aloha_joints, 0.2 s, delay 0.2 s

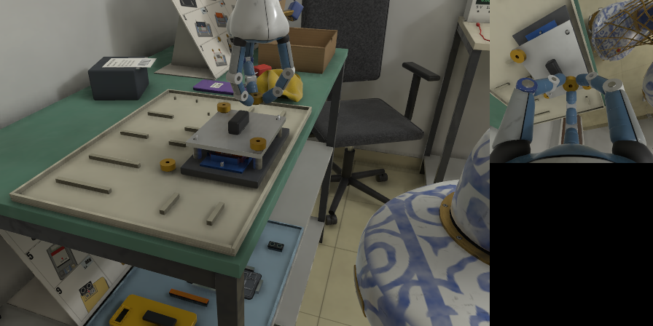R joints 16 14 -26 117 8 50 -159, 360 -241 984, 0 0 -100, -38 92 0, 20, tips 0 -19 145, 15 9 144, -17 10 145. Torso joints 536. Base. Camera 326 355 1208, 8 -86 -51, -100 -9 -1
[0.283, 0.252, -0.446, 2.038, 0.142, 0.875, -2.770, 0.14, 0.000, -0.019, 0.145, 0.015, 0.009, 0.144, -0.017, 0.010, 0.145, 0.536, 0.000, 0.000, 0.000]

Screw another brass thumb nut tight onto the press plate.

[0.370, 0.329, -0.553, 2.013, 0.222, 0.860, -2.865, 0.04, 0.000, -0.008, 0.140, 0.003, 0.003, 0.138, -0.003, 0.001, 0.138, 0.535, 0.000, 0.000, 0.000]
